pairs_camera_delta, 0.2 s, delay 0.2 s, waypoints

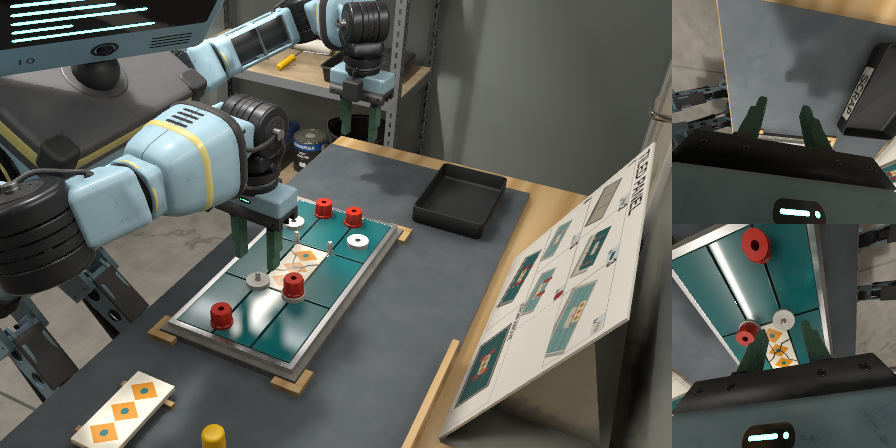R -116 45 965, -4 83 55, -87 -31 40, 47. L 45 -178 1253, -3 83 56, 86 30 -41, 47. Base. Camera 666, 4 -83 -55

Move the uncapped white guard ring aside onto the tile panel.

R: position x=-1 y=+13 z=+7 rotation rx=+0.0 ry=-0.1 rz=-0.1 | L: position x=+0 y=+1 z=-1 | base forward=+0 left=+0 turn_left=+0.0
